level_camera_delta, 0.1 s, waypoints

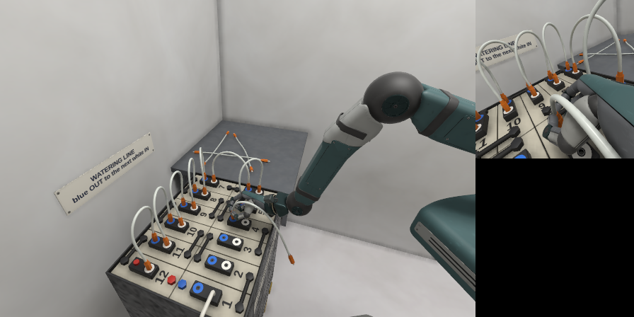R -32 568 540, -81 52 -27, -32 -1 95, 0, tips 18 36 105, 19 54 107, 7 44 63. Base. Camera 1479, 0 54 84, 100 1 0

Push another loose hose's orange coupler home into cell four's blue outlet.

R502516498500501499501t503520488i504480486m500500500 B500500500
